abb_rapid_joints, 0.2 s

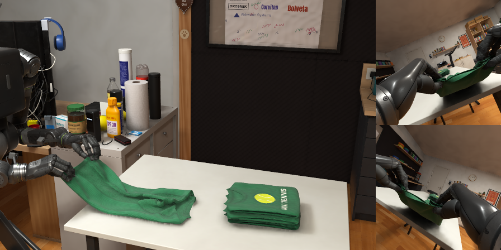R joints -13 27 -20 122 26 -8 5, 397 -85 914, 61 52 -59, 61 17 78, 1, tips 15 37 126, 22 51 126, 4 54 127, -12 48 120, -28 49 109. L joints -21 2 -18 123 -6 -12 13, 399 55 915, 73 -35 -59, -63 1 -78, 0, tips 13 -39 124, 21 -52 126, 5 -54 127, -12 -47 120, -28 -49 110. Torso joints 337. Base. Camera 1188 -1193 1531, -30 90 -32, 95 32 0
T_ROB_R: MoveAbsJ [-13.4,26.6,-20.5,121.6,26.2,-8.0,5.1], vmax, fine, tool0;
T_ROB_R: g_MoveTo 1.0;
T_ROB_R: Set_thumb [15.4,36.7,125.6];
T_ROB_R: Set_index [22.4,51.1,125.9];
T_ROB_R: Set_middle [3.8,54.3,126.8];
T_ROB_R: Set_ring [-12.2,48.2,119.8];
T_ROB_R: Set_little [-27.9,49.1,109.4];
T_ROB_L: MoveAbsJ [-20.9,2.0,-18.4,122.7,-5.9,-11.8,13.0], vmax, fine, tool0;
T_ROB_L: g_MoveTo 0.0;
T_ROB_L: Set_thumb [13.0,-39.3,124.5];
T_ROB_L: Set_index [21.0,-52.1,126.1];
T_ROB_L: Set_middle [5.4,-54.4,126.9];
T_ROB_L: Set_ring [-11.8,-47.3,120.3];
T_ROB_L: Set_little [-28.0,-48.9,109.5];
Set_torso [336.6];
Set_base [0.0,0.0,0.0];

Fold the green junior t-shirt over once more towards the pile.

T_ROB_R: MoveAbsJ [-12.4,22.4,-17.6,124.9,24.8,-18.1,6.1], vmax, fine, tool0;
T_ROB_R: g_MoveTo 0.0;
T_ROB_R: Set_thumb [19.4,73.7,108.6];
T_ROB_R: Set_index [18.5,30.5,116.7];
T_ROB_R: Set_middle [4.9,43.1,121.2];
T_ROB_R: Set_ring [-11.8,48.8,120.4];
T_ROB_L: MoveAbsJ [-18.5,0.9,-18.6,126.0,-5.6,-21.6,13.0], vmax, fine, tool0;
T_ROB_L: Set_thumb [19.0,-71.9,108.4];
T_ROB_L: Set_index [19.0,-32.6,117.3];
T_ROB_L: Set_middle [5.0,-41.7,120.9];
T_ROB_L: Set_ring [-11.6,-47.1,120.3];
T_ROB_L: Set_little [-27.6,-49.6,109.5];
Set_base [0.1,0.0,0.0];
